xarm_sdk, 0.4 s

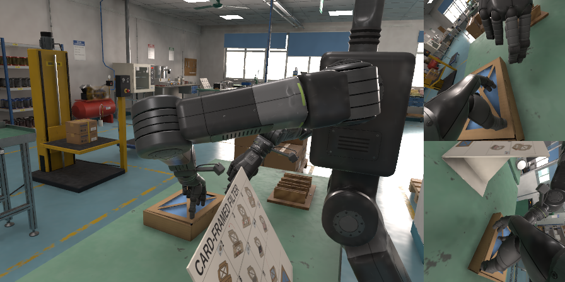R 302 -83 118, 41 -13 -90, 16 98 -7, 80, tips 15 -1 124, 24 94 125, 6 94 125, -10 40 66, -21 39 59. L 402 18 71, 0 0 -100, -19 98 0, 76, tips 15 -2 125, 23 -93 126, 6 -93 125, -10 -41 63, -21 -39 57. Base. Camera 8 803 502, 40 -89 -23, -91 -41 4
right.set_servo_cartesian([302.3, -83.3, 118.0, -175.6, 25.0, 172.8])
right.set_gripper_position(709)
right.move_thumb(15.2, -1.0, 124.2)
right.move_index(24.0, 94.4, 125.1)
right.move_middle(6.3, 93.8, 124.9)
right.move_ring(-9.9, 40.0, 65.6)
right.move_little(-21.4, 39.5, 59.2)
left.set_servo_cartesian([401.7, 17.9, 71.2, -179.9, -0.1, -169.2])
left.set_gripper_position(676)
left.move_thumb(14.5, -1.9, 125.0)
left.move_index(23.4, -93.4, 125.7)
left.move_middle(6.1, -93.2, 125.2)
left.move_ring(-9.6, -40.8, 62.8)
left.move_little(-21.4, -39.4, 56.9)
base.move(0.0, 0.0, 0.0)

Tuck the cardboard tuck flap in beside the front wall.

right.set_servo_cartesian([301.9, -83.3, 118.0, -175.6, 25.0, 172.8])
right.set_gripper_position(708)
right.move_thumb(15.3, -1.1, 124.2)
right.move_index(24.1, 94.3, 125.1)
right.move_middle(6.3, 93.9, 124.8)
right.move_ring(-9.9, 40.0, 66.1)
right.move_little(-21.2, 39.5, 59.6)
left.set_servo_cartesian([400.8, 18.2, 64.5, -176.7, -0.4, -169.1])
left.set_gripper_position(721)
left.move_thumb(15.6, 2.6, 124.0)
left.move_index(23.4, -94.4, 125.7)
left.move_middle(6.1, -94.2, 125.2)
left.move_ring(-9.5, -40.6, 65.6)
left.move_little(-21.4, -39.2, 59.6)
base.move(0.0, 0.1, 0.0)
